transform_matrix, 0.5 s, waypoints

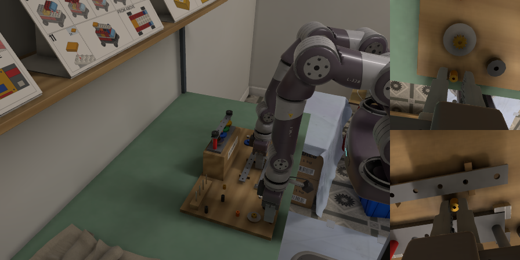R 413 -17 34, 0 0 -100, 1 -100 0, 11. L 321 231 49, 0 0 -100, 1 -100 0, 21. Base. Camera 253 937 789, 34 -77 -54, -91 -40 -1
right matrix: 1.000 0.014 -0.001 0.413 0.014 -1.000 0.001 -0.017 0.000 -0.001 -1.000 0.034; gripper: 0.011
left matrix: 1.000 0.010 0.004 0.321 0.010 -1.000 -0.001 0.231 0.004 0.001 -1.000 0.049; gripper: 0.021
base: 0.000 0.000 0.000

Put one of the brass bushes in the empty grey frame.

right matrix: 1.000 -0.001 -0.001 0.371 -0.001 -1.000 -0.002 -0.007 -0.001 0.002 -1.000 0.060; gripper: 0.000
left matrix: 1.000 0.000 -0.001 0.321 0.000 -1.000 -0.002 0.231 -0.001 0.002 -1.000 0.049
